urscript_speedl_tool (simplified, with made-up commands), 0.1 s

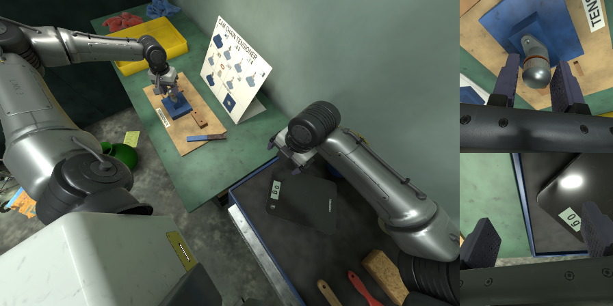R 170 437 179, 0 100 0, 63 0 -78, 94. L -265 514 529, 0 100 0, -99 0 15, 38. Base. Camera 637, 0 92 40, 100 0 0

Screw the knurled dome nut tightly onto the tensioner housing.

right: speedl(in_tool([0.000, 0.000, 0.000, 0.00, 0.00, 0.00]), a=5)
right: rq_move(0)
left: speedl(in_tool([0.000, 0.000, 0.000, 0.01, 0.00, -2.03]), a=5)
left: rq_move(151)
set_base([0.000, 0.000, 0.00])
